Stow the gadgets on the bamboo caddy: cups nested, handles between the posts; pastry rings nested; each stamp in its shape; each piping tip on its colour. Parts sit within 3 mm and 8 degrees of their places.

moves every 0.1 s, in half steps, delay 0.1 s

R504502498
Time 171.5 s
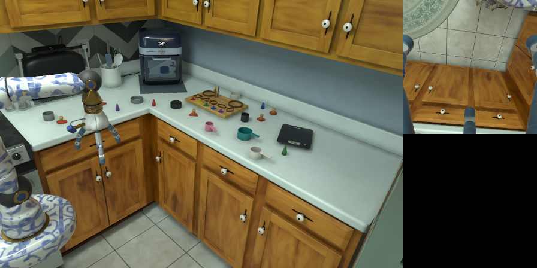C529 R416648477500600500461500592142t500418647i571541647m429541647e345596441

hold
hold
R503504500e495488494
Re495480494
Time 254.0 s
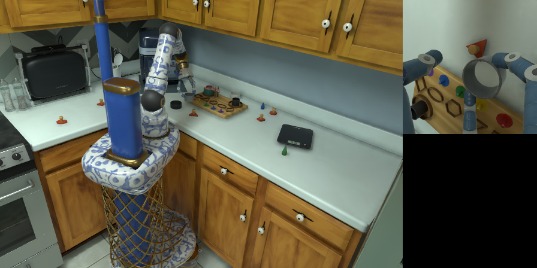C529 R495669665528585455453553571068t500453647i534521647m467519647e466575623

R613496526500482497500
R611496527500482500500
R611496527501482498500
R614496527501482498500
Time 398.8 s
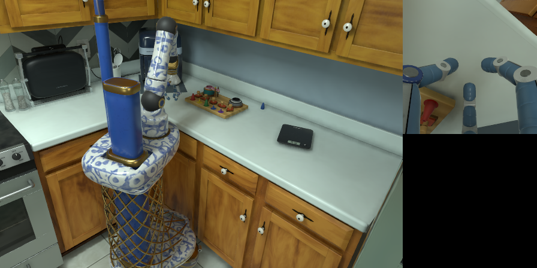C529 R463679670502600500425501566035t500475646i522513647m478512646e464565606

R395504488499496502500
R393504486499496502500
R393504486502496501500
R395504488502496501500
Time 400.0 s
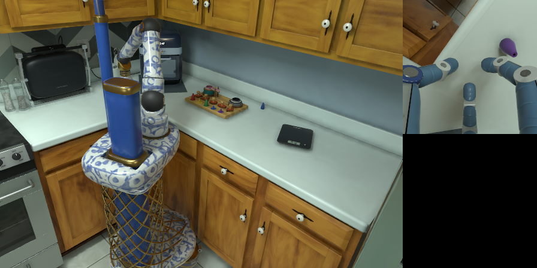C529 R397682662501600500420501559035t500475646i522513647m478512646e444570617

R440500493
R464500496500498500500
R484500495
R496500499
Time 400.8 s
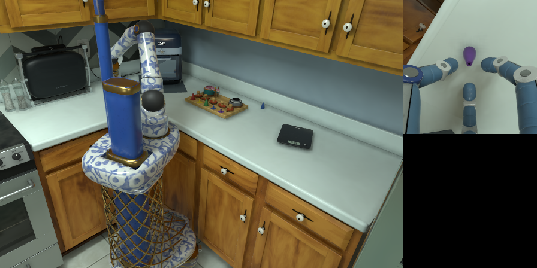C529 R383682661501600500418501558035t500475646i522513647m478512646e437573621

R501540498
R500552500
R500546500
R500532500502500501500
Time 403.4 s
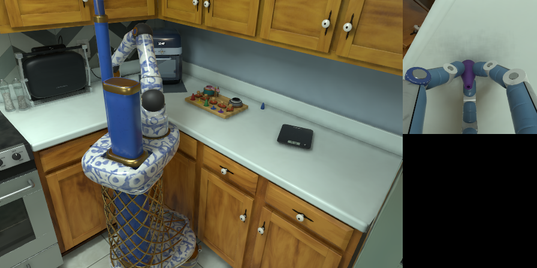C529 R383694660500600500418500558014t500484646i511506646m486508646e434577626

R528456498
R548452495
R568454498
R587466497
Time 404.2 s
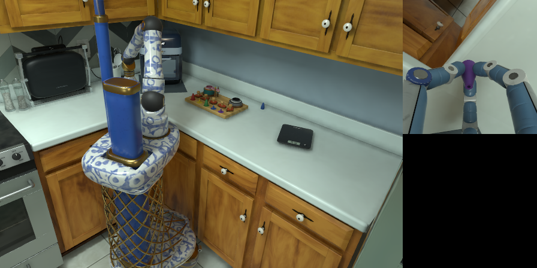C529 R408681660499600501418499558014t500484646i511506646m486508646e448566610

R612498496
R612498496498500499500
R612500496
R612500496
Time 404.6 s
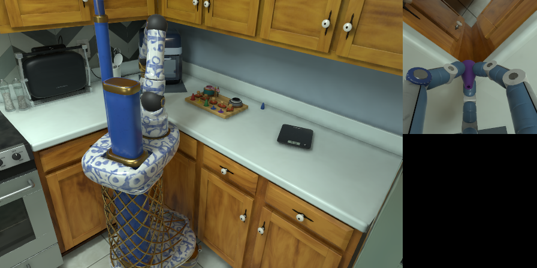C529 R432680659499600501418499558014t500484646i511506646m486508646e455563602

R611498497
R611498497
R612500496
R612500496
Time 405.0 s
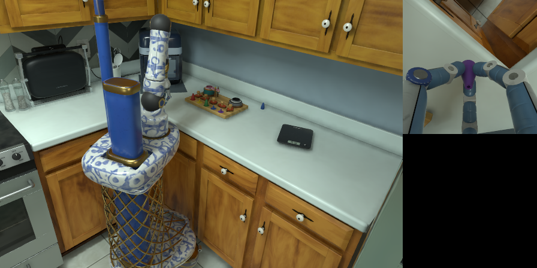C529 R455680658499600500418499558014t500484646i511506646m486508646e460562598

R611498497498500499500
R611498497
R611500497
R612500496
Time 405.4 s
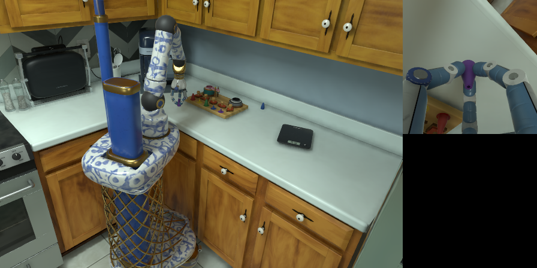C529 R479680658498600500418499558014t500484646i511506646m486508646e466563598

R611498497
R611498497e552518503
R613498498
R614498497
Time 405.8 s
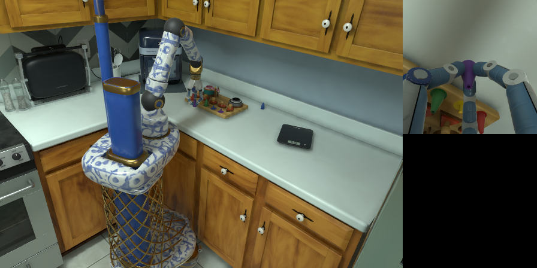C529 R502680657499600500418499558014t500484646i511506646m486508646e476566599

R611498497
R604500497
R591500497
R573500499500500500500
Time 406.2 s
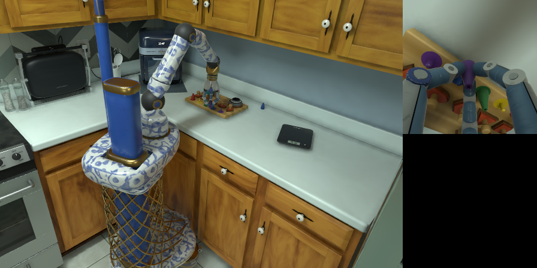C529 R525680656499600500418499558014t500484646i511506646m486508646e488571600

R550500499
R530500500
R517500500
R510498500
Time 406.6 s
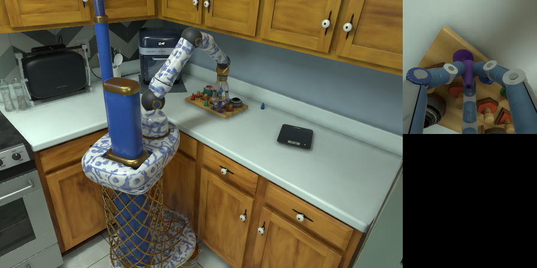C529 R537680656498600500418499558013t500484646i511506646m486508646e494575601

R507498500501500498500
R503500500
hold
hold
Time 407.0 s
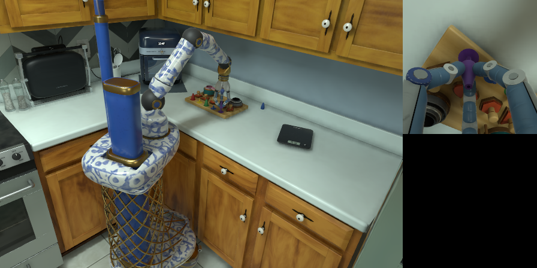C529 R539680656499600500418499558013t500484646i511506646m486508646e494576601

Rt500507496i491496495m510493494
hold
R500502500
R500506500503500502500
R500508500
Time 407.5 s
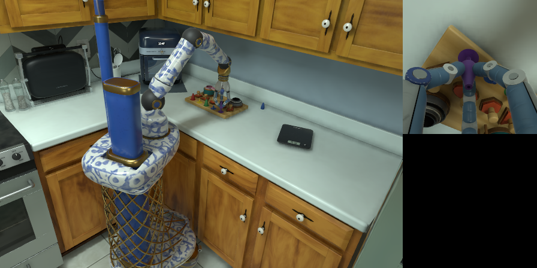C529 R539680656499600500418499558013t500484645i511506646m486507646e494576601

R500508500
R500508500
R500508500
R500514500
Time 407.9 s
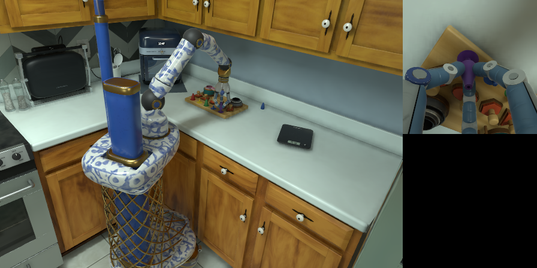C529 R539682656498600502418497558013t500484645i511506646m486507646e495576601

R500522500
R500522500
R500514500
R500508500
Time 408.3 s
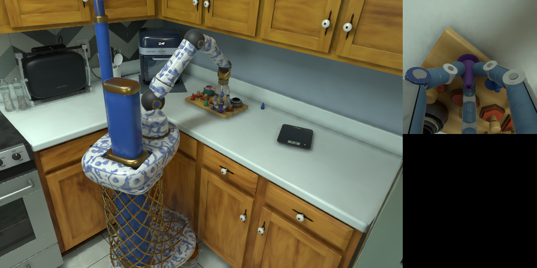C529 R539686656498600502418497558013t500484645i511506646m486507646e497578602

hold
R500500500
hold
hold
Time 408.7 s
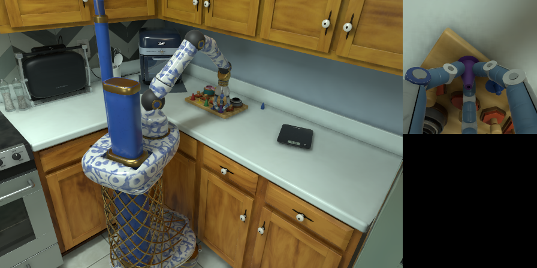C529 R539687656498600502418497558013t500484645i511506646m486507646e497578602

Rt500497499i503501500m498501500
hold
Rt500497499i502502500m498501500
Rt500496500i502502500m497502500
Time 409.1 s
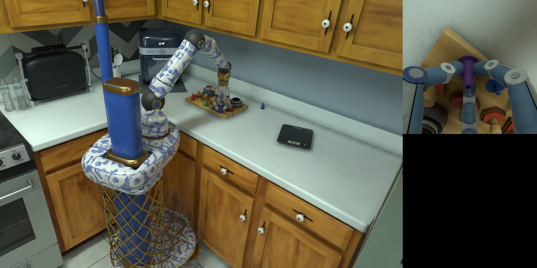C529 R539687656498600502418497558018t500481645i513507646m484508646e497578602

Rt500494501i502502500
Rt500494502i503501500
Ri503501500m497502500
Ri503501500m497503500
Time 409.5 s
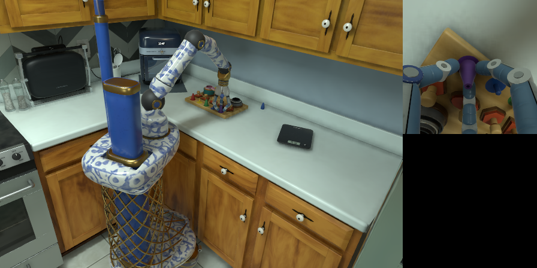C529 R539687656498600502418497558026t500475646i515509646m482510646e497578602

Rt500499500i503502500m497503500
Rt500499500i503502500m497503500
Ri503502500
Ri504503501
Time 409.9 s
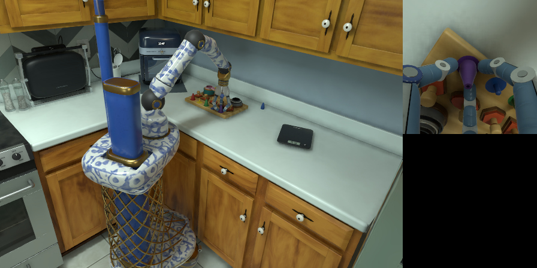C529 R539687656498600502418497558032t500474646i519510646m478513646e497578602

R500498500i504503501
R500488500
R502474501
R511456505501498496500i501500500
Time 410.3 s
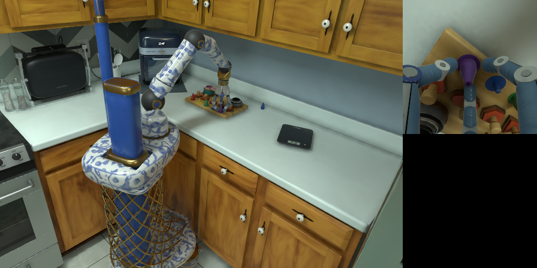C529 R539685656498600502418497558036t500474646i522513647m477514646e497578602

R526444512502492491500
R547452520501486486500
R566470528500482480500
R583488536498478476500
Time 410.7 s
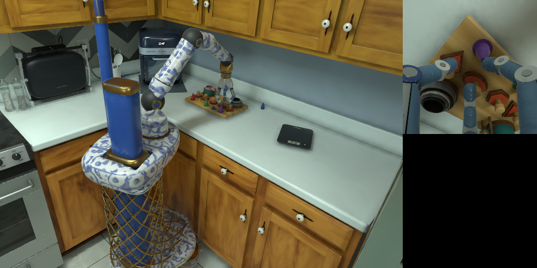C529 R546676659506600502414504552037t500474646i523513647m477514646e495576601

R590498539497474473500
R593504539497474470500
R592504540495474469500
R592506540495474469500
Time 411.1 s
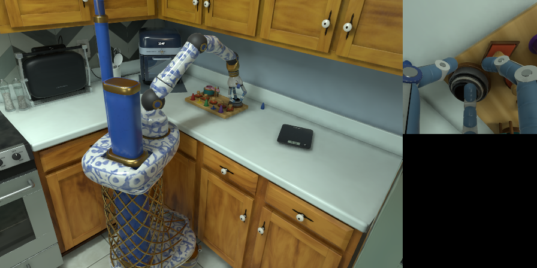C529 R565675667523597502409521535037t500474646i523513647m477514646e500582607

R594510541495474469500
R594512541494476468500
R592514540491476468500
R592514540489476467500
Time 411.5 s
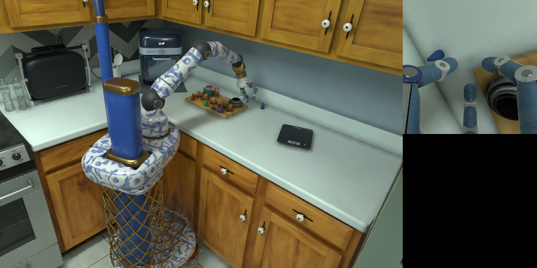C529 R585677675542591504410541517037t500474646i523513647m477514646e506592615

R593514539489476467500
R584512537490480470500
R575512533490482473500
R553508526493488480500
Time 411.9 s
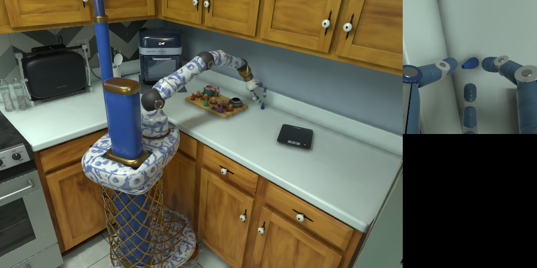C529 R603680683558581504419558500037t500474646i523513647m477514646e511607623

R531506515497492488500
R515502506
hold
R502498501500500497500
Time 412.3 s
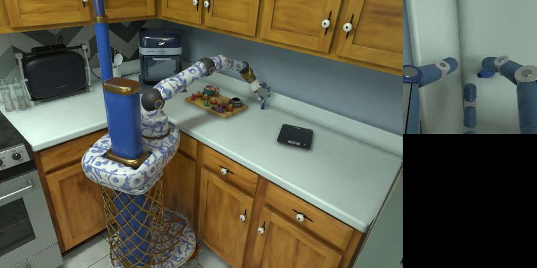C529 R610681685563577505423564494037t500474646i523513647m477514646e512616626

R500498500
hold
R500500500
R500504507
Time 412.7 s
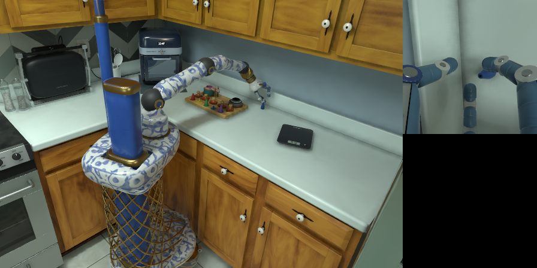C529 R610681685564576505424564494037t500474646i523513647m477514646e512616626

R501510513
R502520514
R502532511
R502544507
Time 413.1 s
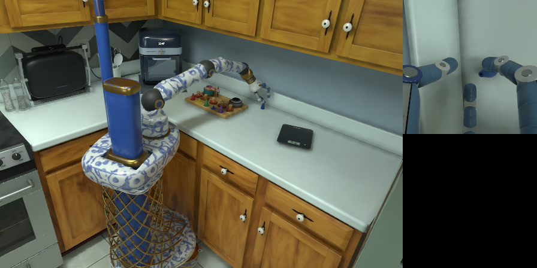C529 R610684688564577505424564494037t500474646i523513647m477514646e513619628

R500546503
R500538500
R500524500
R501512498
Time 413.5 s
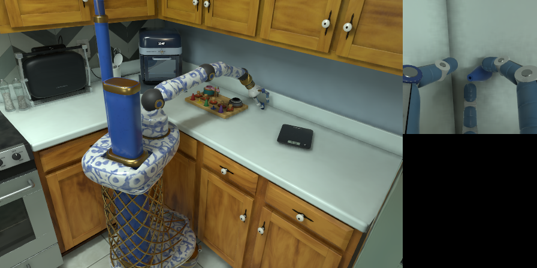C529 R610692688564577505424564494037t500474646i523513647m477514646e513625629

R501504498
hold
hold
Ri497499501m502498501
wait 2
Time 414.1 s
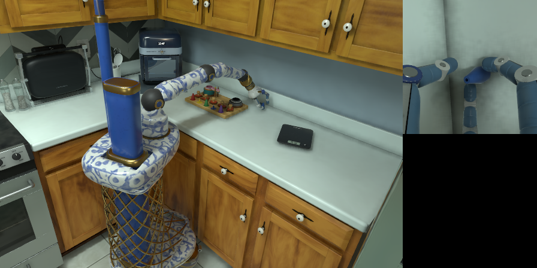C529 R610693688564576505424564494036t500474646i523513647m477513646e513626630

Ri497498500m503499500
Ri497498500m503499500
Ri497498500
Ri497498499m502498500
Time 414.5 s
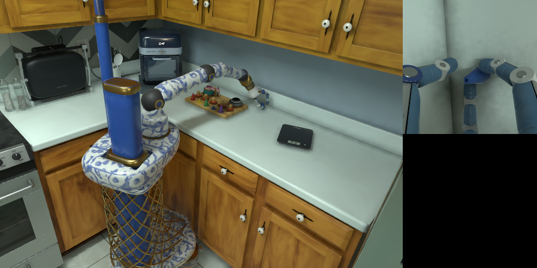C529 R610693688564576505424564494031t500474646i519511648m481511647e513626630

Ri496498499m502498500
Ri496498499m503498500
Rm503498500
Ri497498500m503499500
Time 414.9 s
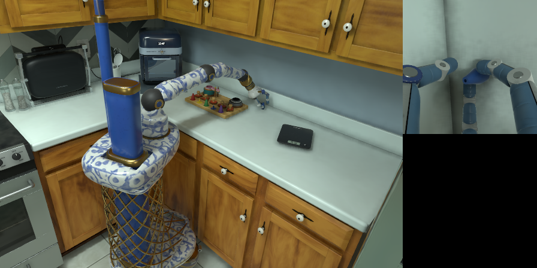C529 R610693688564576505424564494027t500474646i516509647m483510647e513626630

Ri497498500m504499500
R500498500i496498499m505500499
R498488499i495498498m506500498
R496474499i494499497m507500497
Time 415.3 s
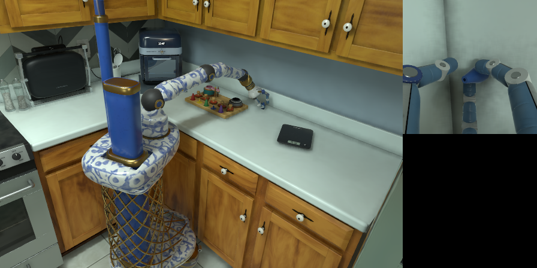C529 R610693688564576505424564494025t500474646i515508648m484509648e513626630

R481458496500502500500i493500497m507499497
R463446490500506500500
R440442483500512500500
R419446478500516500500
